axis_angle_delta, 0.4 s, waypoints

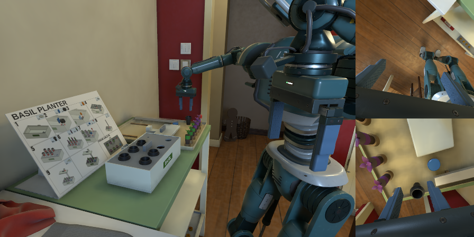R 291 -579 123, 0 0 -100, 89 -45 0, 49. L 253 329 293, 0 -1 -100, 0 -100 1, 110. Base. Camera 490 643 447, -12 -95 -30, -99 12 0

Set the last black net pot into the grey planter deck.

right position: -2.5 -4.1 -3.8; rotation: -0.97 0.22 -0.10 0.2
left position: 0.0 0.0 0.0
